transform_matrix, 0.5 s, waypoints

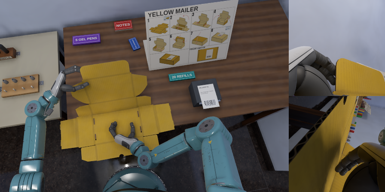R 411 -33 790, 85 -10 -51, 17 98 8, 60, tips 9 10 124, 16 84 125, 4 85 125. L 593 87 977, 8 -97 -25, -89 4 -46, 32, tips 15 -24 124, 21 -70 125, 4 -70 125. Base. Camera 209 -88 1736, 33 -7 -94, -17 -99 1
right matrix: -0.495 0.165 0.853 0.411 0.155 0.983 -0.101 -0.033 -0.855 0.082 -0.512 0.790; gripper: 0.060; thumb: 0.009 0.010 0.124; index: 0.016 0.084 0.125; middle: 0.004 0.085 0.125
left matrix: -0.455 -0.886 0.084 0.593 -0.256 0.040 -0.966 0.087 0.853 -0.461 -0.245 0.977; gripper: 0.032; thumb: 0.015 -0.024 0.124; index: 0.021 -0.070 0.125; middle: 0.004 -0.070 0.125
base: 0.000 0.000 0.000

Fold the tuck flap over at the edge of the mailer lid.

right matrix: -0.515 0.168 0.841 0.412 0.139 0.984 -0.112 -0.036 -0.846 0.060 -0.530 0.780; gripper: 0.062; thumb: 0.015 0.008 0.125; index: 0.021 0.085 0.125; middle: 0.004 0.086 0.125
left matrix: -0.800 -0.553 0.234 0.571 -0.363 0.134 -0.922 0.085 0.479 -0.822 -0.308 0.987; gripper: 0.033; thumb: 0.015 -0.023 0.124; index: 0.021 -0.071 0.126; middle: 0.004 -0.071 0.125
